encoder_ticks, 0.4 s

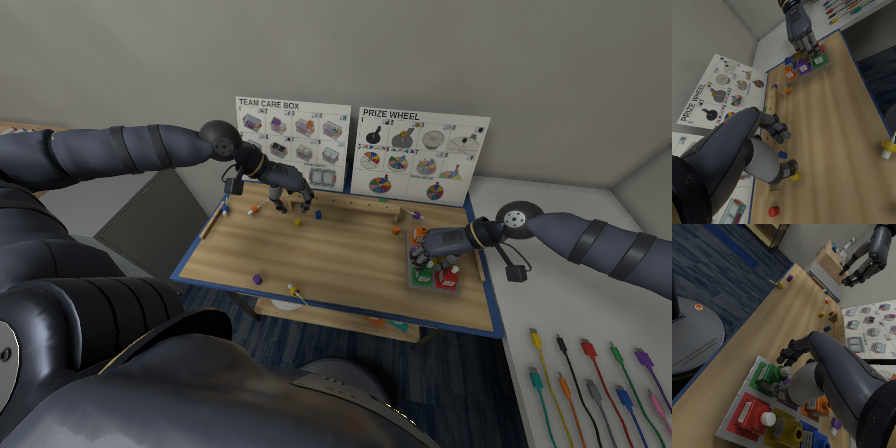R joints 87 41 -108 100 118 -47 -62, 455 -89 101, 0 0 -100, -23 97 0, 30, tips 15 24 124, 24 69 126, 6 70 125, -10 40 66, -21 39 60. L joints 117 82 -126 122 -79 45 158, 430 279 193, 0 0 -100, -58 82 0, 33, tips 15 -23 124, 24 -71 125, 7 -71 125, -10 -40 66, -21 -39 60. Torso joints 723. Base. Head 23 53. Camera 118 29 626, 56 24 -79, 39 -92 0
3037,2517,816,3182,3392,1510,1346,30,15,24,124,24,69,126,6,70,125,-10,40,66,-21,39,60,3382,2978,612,3434,1154,2561,3844,33,15,-23,124,24,-71,125,7,-71,125,-10,-40,66,-21,-39,60,723,0,0,2048,2309,2646

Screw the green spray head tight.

2992,2425,887,3046,3451,1252,1023,20,15,29,124,24,62,125,6,65,125,-10,41,65,-21,39,59,3383,2978,611,3435,1152,2560,3846,34,15,-22,124,24,-71,125,7,-70,125,-10,-40,66,-21,-39,60,723,0,0,2048,2309,2646
